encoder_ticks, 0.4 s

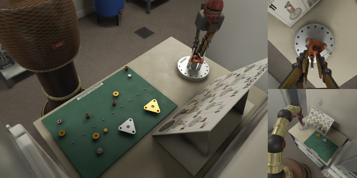R joints -37 55 23 53 0 50 74, 640 451 100, 0 -1 -100, -61 -79 1, 20. Torso joints 411. Base. Camera 935 -236 666, -45 44 -78, 68 73 2
1633,2670,2310,2646,2046,2614,2891,20,411,0,0,2048

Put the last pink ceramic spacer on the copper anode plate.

1634,2609,2302,2677,2046,2652,2890,26,411,0,0,2048
